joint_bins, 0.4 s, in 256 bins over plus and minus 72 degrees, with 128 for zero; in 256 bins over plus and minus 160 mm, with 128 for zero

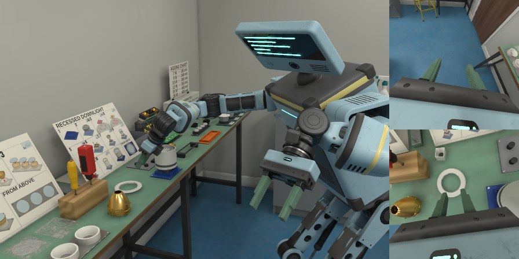R joints 110 25 -84 73 51 -82 -100, 709 -213 109, 48 -24 -84, -50 -87 -3, 31. L joints 18 88 29 125 -126 86 64, 480 524 276, 63 41 -65, 55 -84 0, 60. Torso joints 392. Base. Camera 749 1126 647, -19 -94 -29, -98 21 -3

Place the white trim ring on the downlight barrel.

123 128 123 128 116 152 114 72 128 128 128 128 128 128 128 139 128 128 128 128
